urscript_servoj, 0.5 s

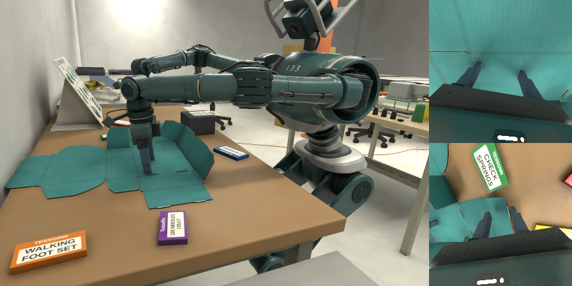R joints 107 41 -114 78 -68 68 -150, 571 -235 51, 12 21 -97, 1 -98 -21, 42. L joints 93 11 -100 55 -78 91 -148, 559 80 16, -12 2 -99, -19 -98 0, 80. Torso joints 236. Base. Camera 619 817 319, -31 -90 -31, -95 31 4
servoj([1.8674, 0.7220, -1.9953, 1.3546, -1.1783, 1.1897, -2.6094]) # right
rq_move(159) # right
servoj([1.6289, 0.1924, -1.7381, 0.9675, -1.3630, 1.5805, -2.5747]) # left
rq_move(70) # left
set_torso([0.236])
set_base([0.000, 0.000, 0.0000])

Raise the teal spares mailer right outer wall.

servoj([1.8640, 0.5315, -1.9631, 1.1879, -1.0917, 1.3692, -2.6125]) # right
rq_move(162) # right
servoj([1.5990, 0.1875, -1.7425, 0.9464, -1.3622, 1.5609, -2.6023]) # left
set_torso([0.235])
